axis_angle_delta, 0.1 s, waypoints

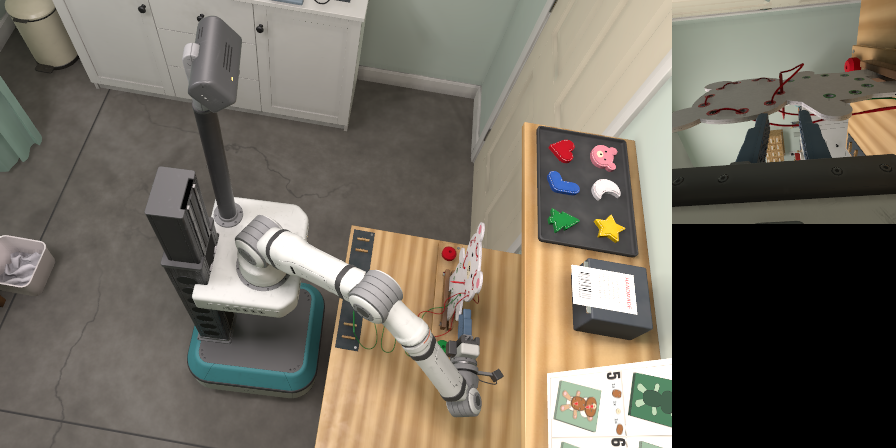R 624 -128 227, 3 100 -5, -1 -5 -100, 30. Base. Camera 239 -630 1615, 1 47 -89, 99 11 7

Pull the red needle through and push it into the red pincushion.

position: -3.3 2.7 0.0; rotation: 0.61 -0.11 -0.79 4.5
base: 0.0 0.0 0.0
